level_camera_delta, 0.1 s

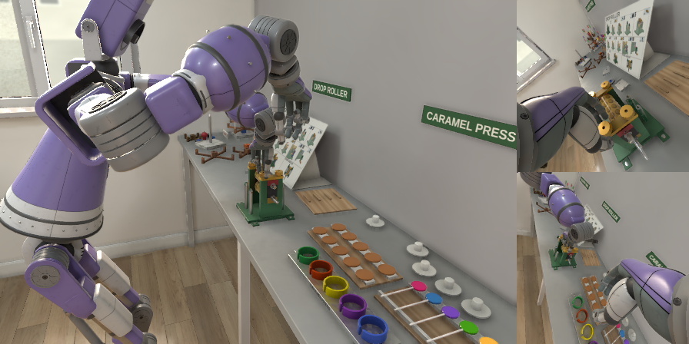R 63 198 760, 0 100 0, 50 0 87, 35, tips 15 22 124, 23 71 125, 6 72 125, -10 40 66. L 21 416 1118, 0 100 0, 26 0 -96, 33, tips 15 -23 124, 24 -71 126, 7 -71 125, -10 -40 66. Base. Camera 592, 0 35 94, 100 -1 0

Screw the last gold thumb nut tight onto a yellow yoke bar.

R500500500500500500499t500500500i500500500m500501500r500500500 L499500500501504500490t500495500i500506500m500505500r500500500 B500500500
